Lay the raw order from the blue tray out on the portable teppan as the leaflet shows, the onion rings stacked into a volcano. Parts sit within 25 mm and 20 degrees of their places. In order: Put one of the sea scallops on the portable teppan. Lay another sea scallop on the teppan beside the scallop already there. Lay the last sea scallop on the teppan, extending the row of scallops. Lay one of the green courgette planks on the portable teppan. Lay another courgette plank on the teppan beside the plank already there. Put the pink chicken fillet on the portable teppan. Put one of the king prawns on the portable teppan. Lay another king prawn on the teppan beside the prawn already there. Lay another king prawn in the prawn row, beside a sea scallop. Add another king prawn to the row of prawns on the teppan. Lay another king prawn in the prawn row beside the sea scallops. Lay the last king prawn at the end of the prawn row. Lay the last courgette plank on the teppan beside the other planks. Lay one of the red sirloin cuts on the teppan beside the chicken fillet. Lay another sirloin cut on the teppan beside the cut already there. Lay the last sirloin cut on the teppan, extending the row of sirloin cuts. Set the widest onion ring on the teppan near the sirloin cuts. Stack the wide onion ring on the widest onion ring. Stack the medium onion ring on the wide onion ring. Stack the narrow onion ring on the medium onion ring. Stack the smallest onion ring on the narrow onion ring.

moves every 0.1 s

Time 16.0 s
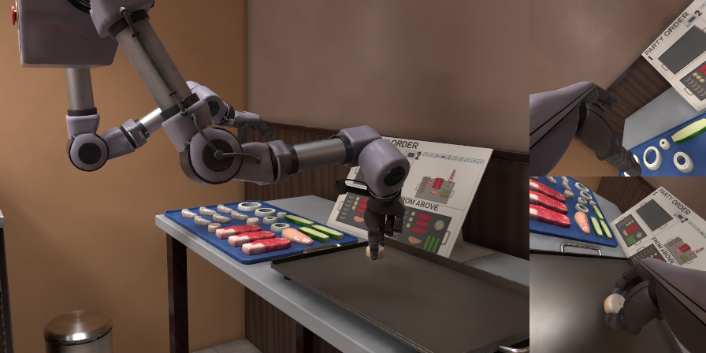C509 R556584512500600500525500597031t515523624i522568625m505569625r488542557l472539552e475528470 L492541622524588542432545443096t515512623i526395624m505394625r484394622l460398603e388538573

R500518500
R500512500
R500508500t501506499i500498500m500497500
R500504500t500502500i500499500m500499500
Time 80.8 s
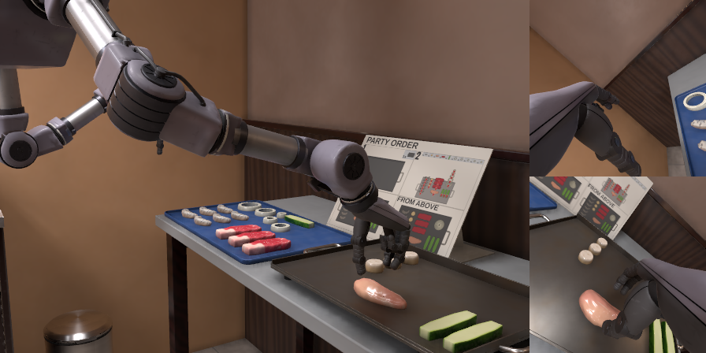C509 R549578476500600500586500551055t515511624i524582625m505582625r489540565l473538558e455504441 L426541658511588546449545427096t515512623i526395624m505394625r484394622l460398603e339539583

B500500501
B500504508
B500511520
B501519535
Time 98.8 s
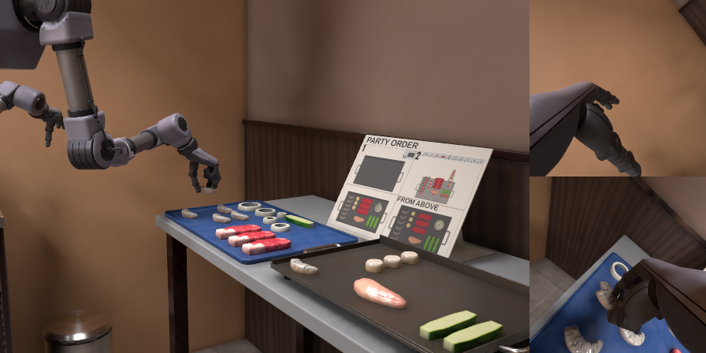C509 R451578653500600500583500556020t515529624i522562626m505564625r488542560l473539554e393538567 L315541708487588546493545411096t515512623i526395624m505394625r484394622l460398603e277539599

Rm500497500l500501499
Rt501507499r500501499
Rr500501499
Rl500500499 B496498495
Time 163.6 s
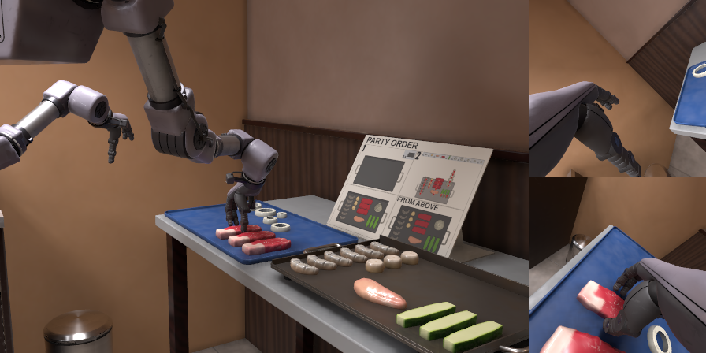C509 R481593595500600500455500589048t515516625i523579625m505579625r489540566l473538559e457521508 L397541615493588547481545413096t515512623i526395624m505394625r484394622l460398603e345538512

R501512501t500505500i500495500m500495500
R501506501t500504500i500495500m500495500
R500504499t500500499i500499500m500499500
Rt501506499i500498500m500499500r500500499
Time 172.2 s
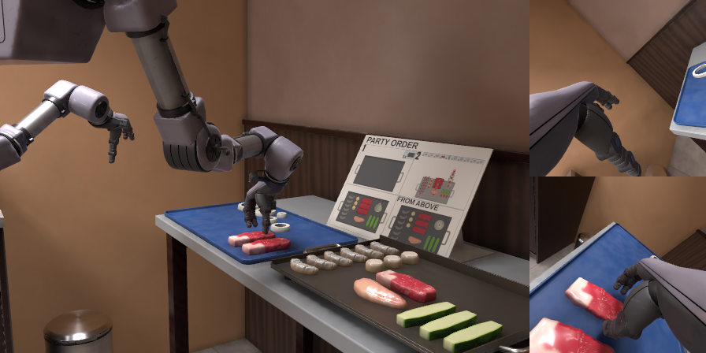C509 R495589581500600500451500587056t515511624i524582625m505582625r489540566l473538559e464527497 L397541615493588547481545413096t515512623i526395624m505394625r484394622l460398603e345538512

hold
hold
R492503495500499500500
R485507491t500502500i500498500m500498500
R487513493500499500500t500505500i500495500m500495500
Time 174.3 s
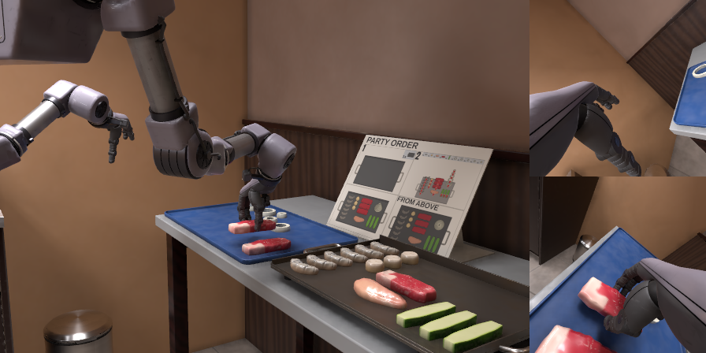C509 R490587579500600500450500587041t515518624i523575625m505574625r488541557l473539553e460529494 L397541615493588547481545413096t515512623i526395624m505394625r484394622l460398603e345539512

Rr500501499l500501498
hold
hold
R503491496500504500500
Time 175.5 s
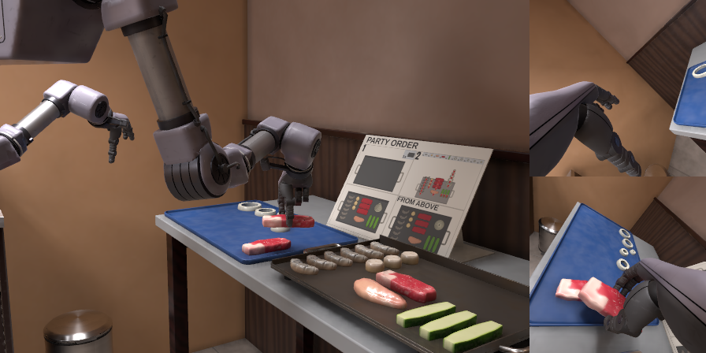C509 R515577555500600500494500600041t515518624i523575625m505574625r488542556l472539551e470534468 L397541615493588547481545413096t515512623i526395624m505394625r484394622l460398603e345538512

R538499464500518500500
R538498463500518500500
R538498463500517500500
R539498462500518500500
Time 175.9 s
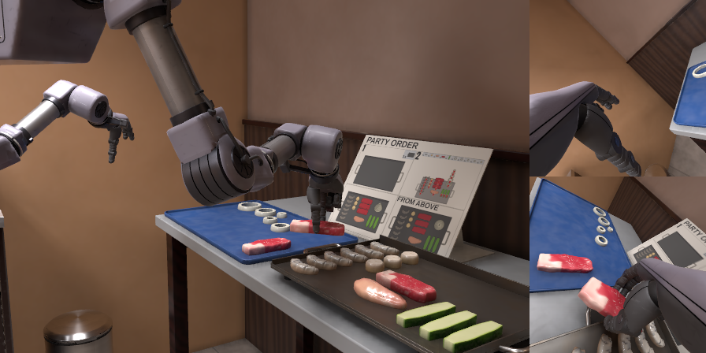C509 R531577539500600500521500598041t515518624i523575625m505574625r488542556l472539551e480531451 L397541615493588547481545413096t515512623i526395624m505394625r484394622l460398603e345538512

R538499463500518499500
R538499463500518499500
R539498462500518500500
R539498462500518500500
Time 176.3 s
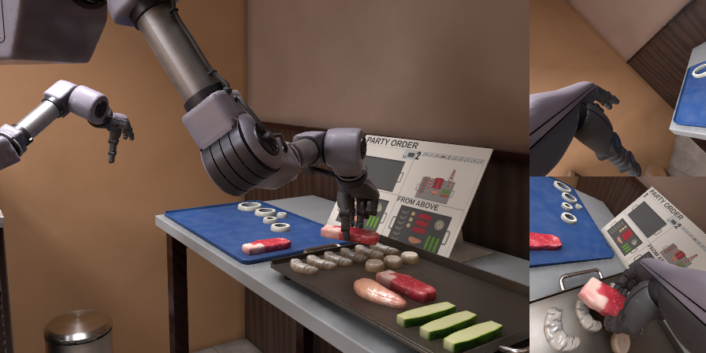C509 R547576523500600500546500589041t515518624i523575625m505574625r488542556l472540551e490523435 L397541615493588547481545413096t515512623i526395624m505394625r484394622l460398603e345538512

R538499464500517500500
R538499463500518500500
R538499463499518499500
R537502464499518499500
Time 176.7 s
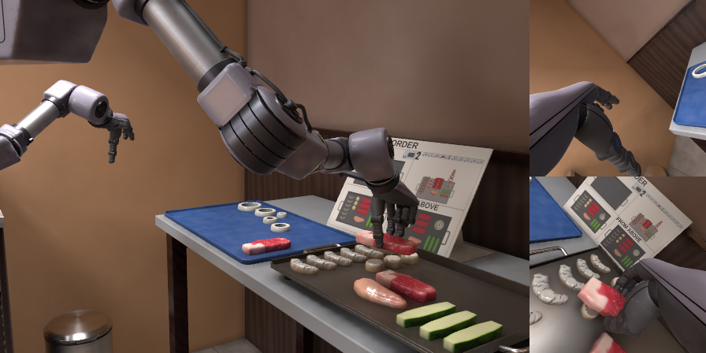C509 R564576506500600500568500574041t515518624i523575625m505574625r488542556l472540551e497514425 L397541615493588547481545413096t515512623i526395624m505394625r484394622l460398603e345538512

R536505464500518500500
R532508469500517500500
R527512474500515499500
R520517482500512499500
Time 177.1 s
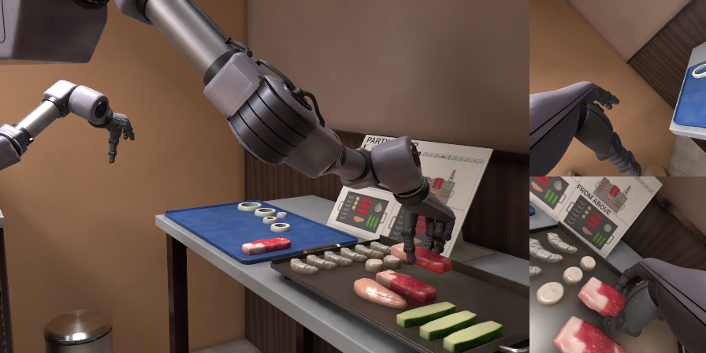C509 R577580494500600501583500556041t515518624i523575625m505574625r488542556l472540551e500510424 L397541615493588547481545413096t515512623i526395624m505394625r484394622l460398603e345538512

R512521488499508500500
R505520495
R501517499
R500512500500500499500
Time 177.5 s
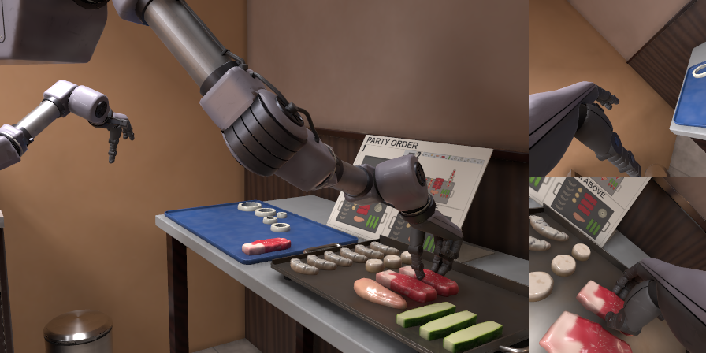C509 R579587492500600500586500552032t515524623i523572625m505571624r488542556l472539551e498515429 L397541615493588547481545413096t515512623i526395624m505394625r484394622l460398603e345538512

R499509499t501508499i500495500m500496499r500501499l500501500
R497510499t501504500i500498500m500499500r500500502l500500502
R497510499t500497501i500503501m500504501r500499505l500499504
R498511500t500493501i501506500m500507501r500497507l501497506
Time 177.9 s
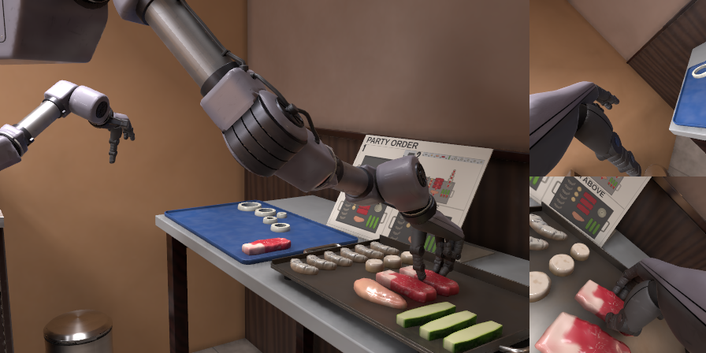C509 R580587492500600500586500552036t515522623i523573625m505572625r488541560l473539554e498515430 L398541615493588547481545413096t515512623i526395624m505394625r484394622l460398603e345538512

R498510500t500492501i501506500m500508501r500498507l501498506
R497510499t500492501m500504500r500499505
Rt501493501
Rl500500501
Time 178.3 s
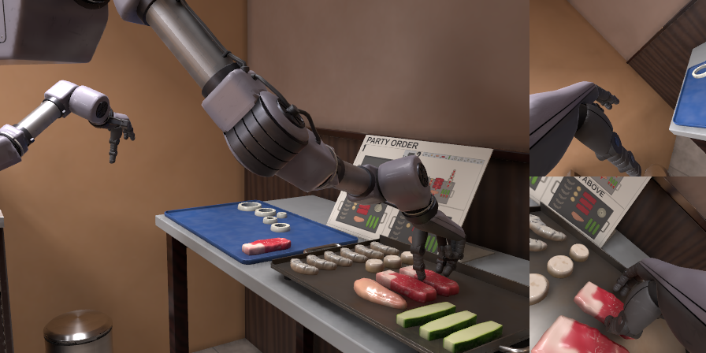C509 R580587492500600499586500552045t514518623i523578625m505578625r489540566l473537559e498515431 L398541615493588547481545413096t515512623i526395624m505394625r484394622l460398603e345538512

Rt501493502
R495509498t501493502
R495505498t501492502
R494501498
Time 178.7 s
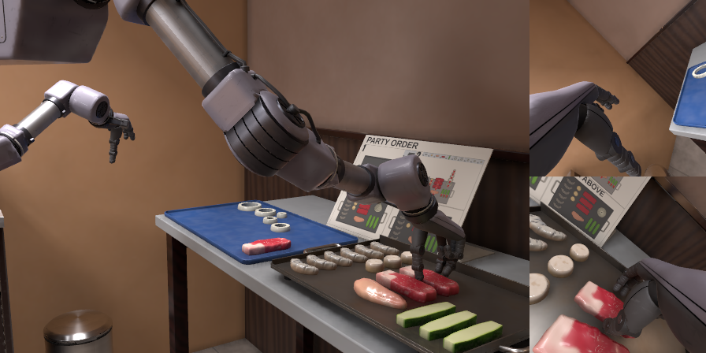C509 R580588492499600499586501551051t515513625i523578625m505578625r489540566l473537559e498515431 L397541615493588547481545413096t515512623i526395624m505394625r484394622l460398603e345539512

R496494498
R500485500t500502499
R502483500t500504499
R500488500t500504499
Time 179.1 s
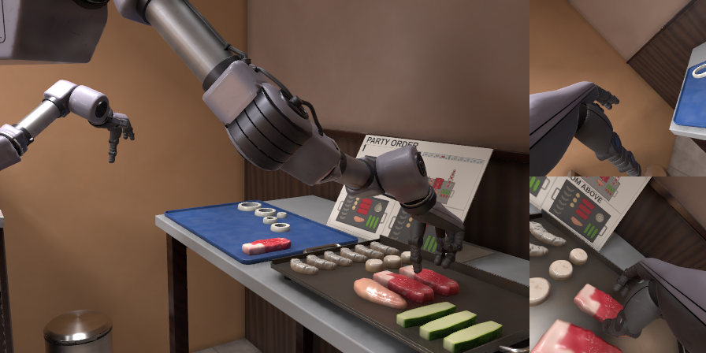C509 R579583492500600500586500551050t515514624i523578625m505578625r489540566l473537559e499512427 L397541615493588547481545413096t515512623i526395624m505394625r484394622l460398603e345539512

R500493500
hold
hold
Rt499501500
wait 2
R494496505500496500500t500496500i500504500m500504500
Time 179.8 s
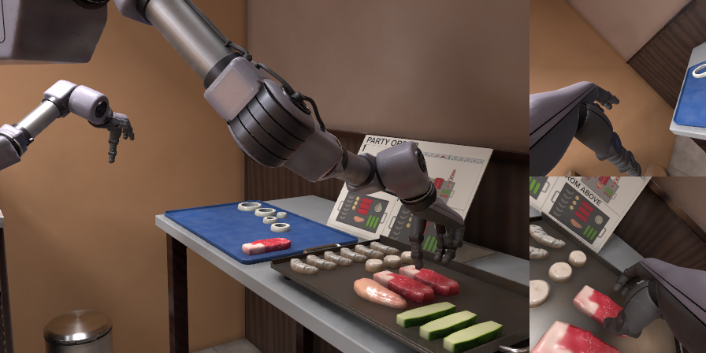C509 R579581492500600500586500551048t515516624i523578625m505578625r489540566l473537559e500511426 L397541615493588547481545413096t515512623i526395624m505394625r484394622l460398603e345538512

R487492512500492500500
R480491519500488500500m500504500
R475494524500485500500
R470496529500483500500
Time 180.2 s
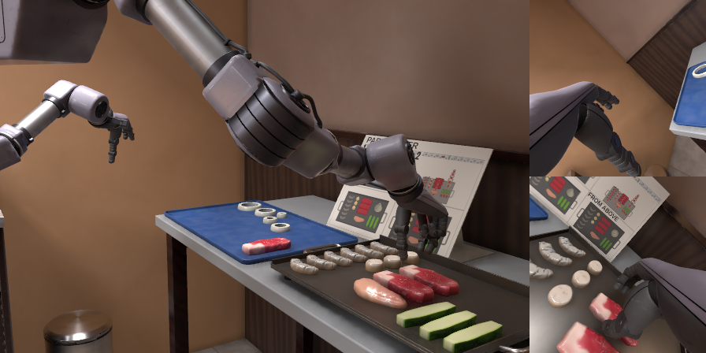C509 R572578499501600500576500565056t515512624i524582625m505582625r489540566l473537559e499511424 L397541615493588547481545413096t515512623i526395624m505394625r484394622l460398603e345538512

R468498531500482501500
R468499531500482501500
R468499531501482500500
R466499532501481500500
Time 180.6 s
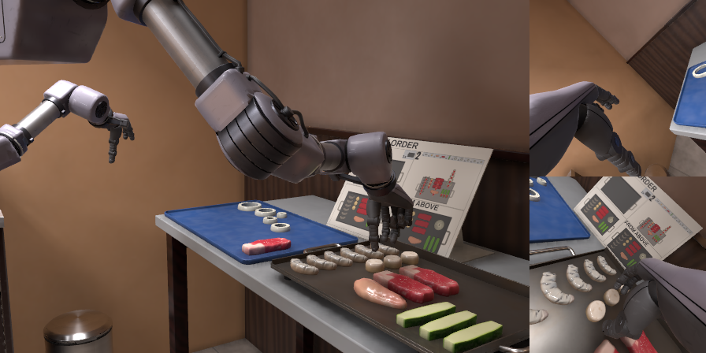C509 R558578513501600500556500583056t515512624i524582625m505583625r489540566l473537559e495516428 L397541615493588547481545413096t515512623i526395624m505394625r484394622l460398603e345539512

R466499532500482501500
R467499532500482501500
R467498532500482500500
R467498532500482500500
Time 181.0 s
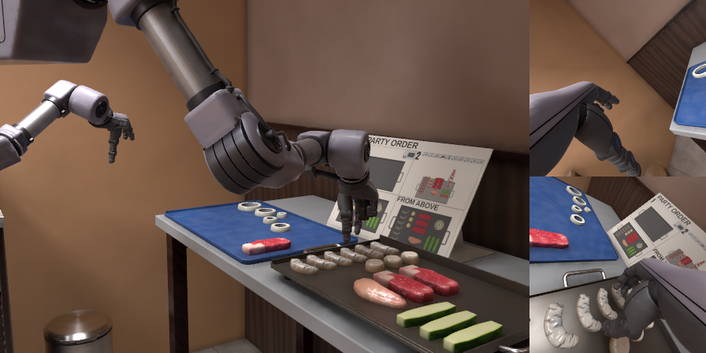C509 R544577526501600500532500595056t515512624i524582625m505583625r489540566l473537559e490524437 L397541615493588547481545413096t515512623i526395624m505394625r484394622l460398603e345539512

R468499531500482501500
R467498532500482501500
R467499531500482500500
R467499531500482500500
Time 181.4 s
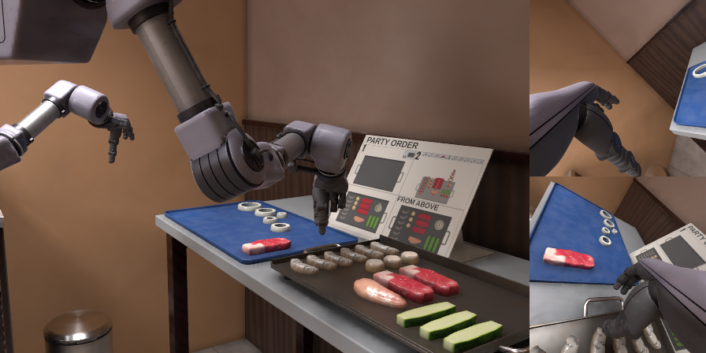C509 R530576540501600500506500600056t515512624i524582625m505583625r489540566l473537559e483530450 L397541615493588547481545413096t515512623i526395624m505394625r484394622l460398603e345539512

R467500532500482501500
R469501531500482501500
R469503530500482500500
R471507528500482500500
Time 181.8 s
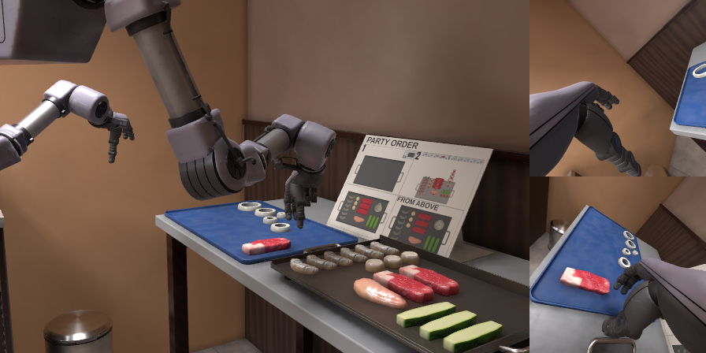C509 R516577553500600500479500598056t515512624i524582625m505583625r489540566l473537559e476533466 L397541615493588547481545413096t515512623i526395624m505394625r484394622l460398603e345539512

R472511527500482500500
R477515522500483500500
R481518517500485500500
R488521511500489500500
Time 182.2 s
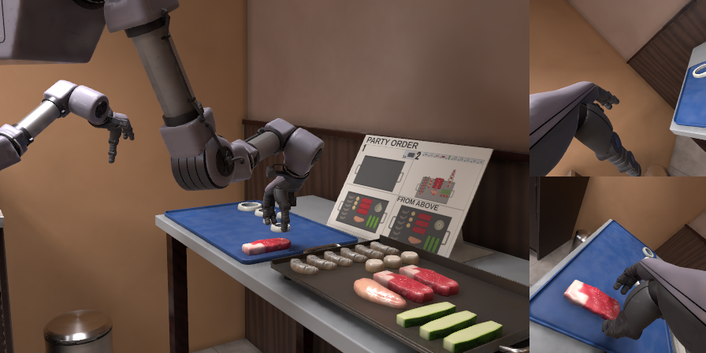C509 R506583563500600500455500589056t515512624i524582625m505583625r489540566l473537559e471532479 L397541615493588547481545413096t515512623i526395624m505394625r484394622l460398603e345539512

R493521507500494500500
R497514502500497500500
R499505500
hold
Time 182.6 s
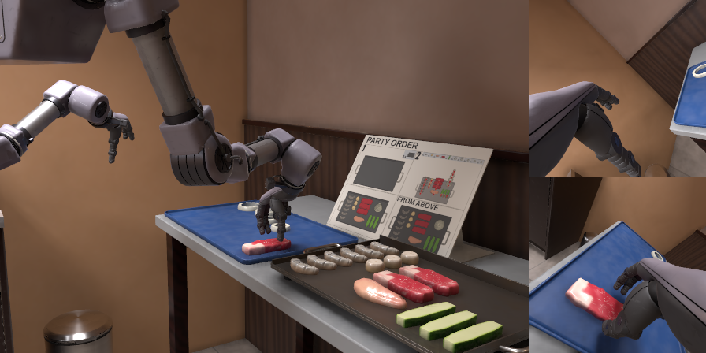C509 R504589565500600500449500586056t515512624i524582625m505583625r489540566l473537559e470531482 L397541615493588547481545413096t515512623i526395624m505394625r484394622l460398603e345538512

hold
R493503496
R486507492500499500500t500503500i500498500m500498500
R488512493t500506500i500495500m500495500
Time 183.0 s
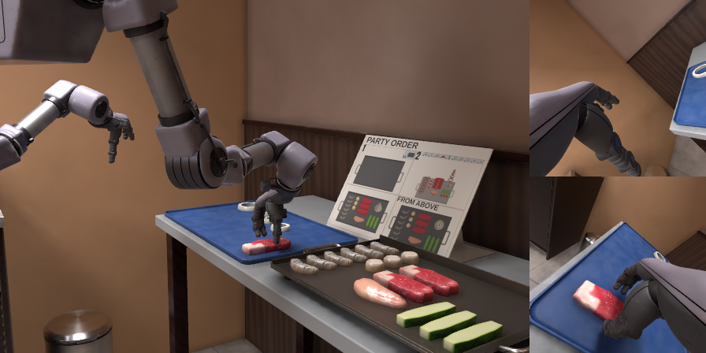C509 R500591563500600500449500586054t515513624i524581625m505582625r489540566l473537559e468532481 L397541615493588547481545413096t515512623i526395624m505394625r484394622l460398603e345538512

R496516497
R501513500t500505500i500495500m500495500
R500507501t500504500i500495500m500495500
Rt500499500i500501500m500495500
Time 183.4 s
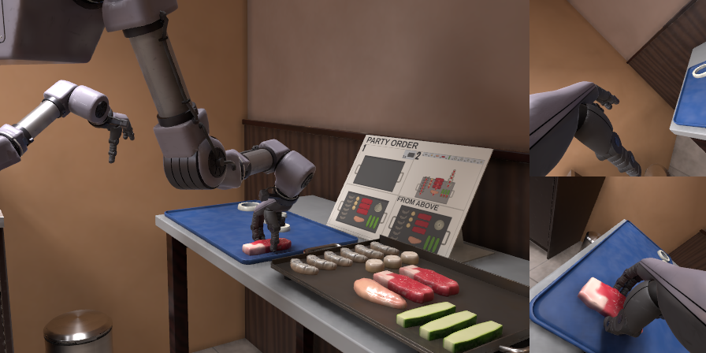C509 R500595563500600500449500586044t515517624i523576625m505576625r489540566l473537559e467532481 L397541615493588547481545413096t515512623i526395624m505394625r484394622l460398603e345538512

Rt500502500i500500501m500499500
R500501499t501508499i500498500m500499499r500500499l500501499
Rt501514498i500494499m500497499r500500497l500500497
Rm500495499
R500500500t501513498i499493499m500493499r500500497l500500498
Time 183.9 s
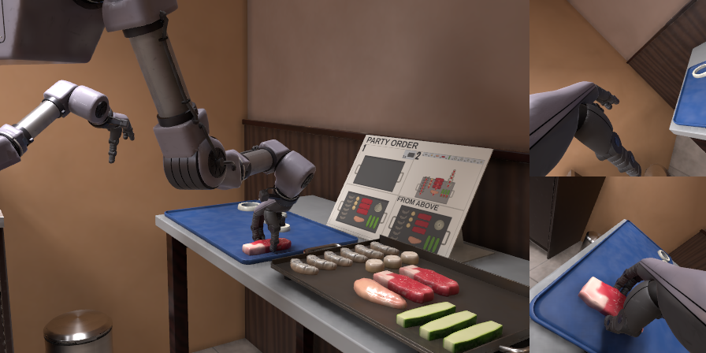C509 R500595563500600500449500586042t515519624i523576625m505576625r489540563l473537557e467533481 L397541615493588547481545413096t515512623i526395624m505394625r484394622l460398603e345539512

R500497500r500500497l500500498
R500492500l500500498
R500481500r500500497l500500498
R500474501
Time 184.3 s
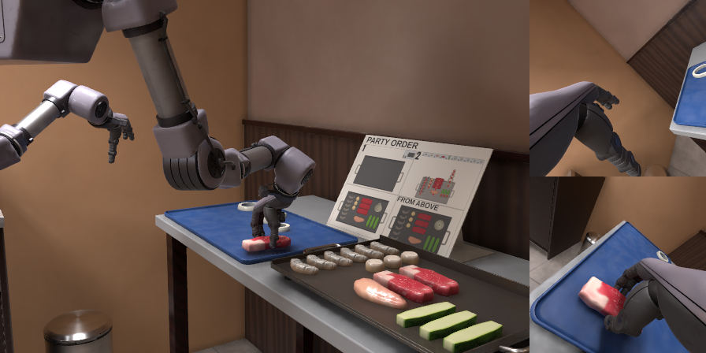C509 R500592563500600500449500586041t515519624i523575625m505575625r489540560l473537555e467533480 L397541615493588547481545413096t515512623i526395624m505394625r484394622l460398603e345539512

R500481501r500501497l500501498
R500492500
hold
Rr500501499l500501498
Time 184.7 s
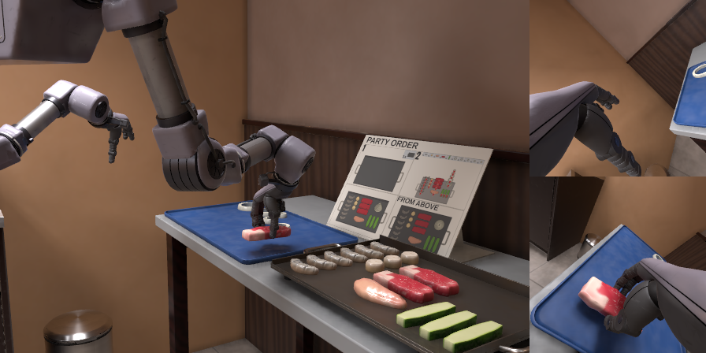C509 R500587563500600500449500586041t515519624i523575625m505575625r488541557l473538553e467533479 L397541615493588547481545413096t515512623i526395624m505394625r484394622l460398603e345539512

R501498500
R504491498500504501500
R509483494500508501500r500501499l500501499
R517482488500512500500
